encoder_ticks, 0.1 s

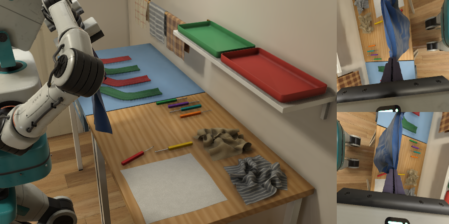R joints 142 36 -82 117 -58 90 -4, 325 -69 1077, 41 18 -89, 91 0 42, 2. L joints 147 48 -88 121 -55 91 -13, 325 134 1075, 42 -18 -89, -91 0 -42, 2. Torso joints 199. Base. Camera 96 -1138 1554, 34 80 -50, 92 -39 0
3668,2453,1111,3374,1389,3073,1998,2,3725,2600,1047,3427,1420,3079,1897,2,199,0,0,2048

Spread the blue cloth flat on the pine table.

3652,2461,1103,3395,1370,3058,2003,3,3707,2608,1038,3449,1398,3061,1901,2,199,0,0,2048
